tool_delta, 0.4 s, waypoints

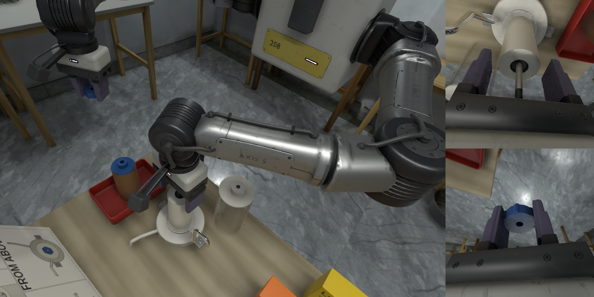R -257 357 485, 0 100 0, -98 0 21, 35. L -35 436 282, 0 100 0, -74 0 67, 70. Camera 581, 9 72 68, 99 -12 0

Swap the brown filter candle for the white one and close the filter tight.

R500500500500500500465 L505520442500500500500
